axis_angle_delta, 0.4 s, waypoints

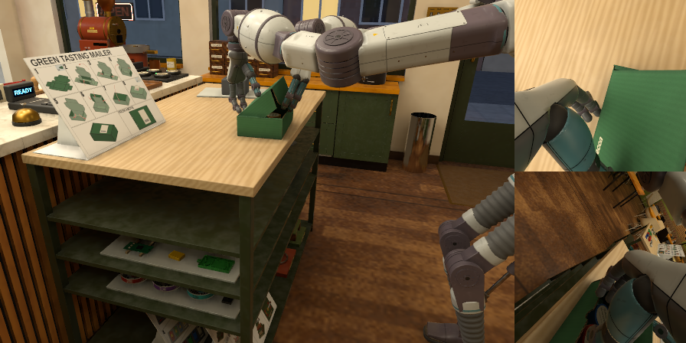R 713 8 961, 36 2 -93, -22 97 -7, 50, tips 20 22 153, 30 93 155, 6 93 155. L 849 30 962, -47 37 -80, -63 49 60, 98, tips 20 3 153, 31 -115 155, 6 -117 155. Base. Camera 446 1262 1240, 27 -88 -39, -96 -29 1

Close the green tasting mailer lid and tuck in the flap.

right position: -0.1 -0.1 0.3; rotation: -0.07 0.98 0.16 12.8; gripper: 5.0; thumb: -0.4 0.0 0.0; middle: 0.0 -0.1 -0.1
left position: -0.5 0.2 -0.7; rotation: -0.23 -0.18 0.96 3.9; gripper: 8.2; thumb: 0.2 -0.7 0.1; index: -0.1 0.2 0.0; middle: 0.0 0.1 0.0
base: 0.0 0.0 0.0
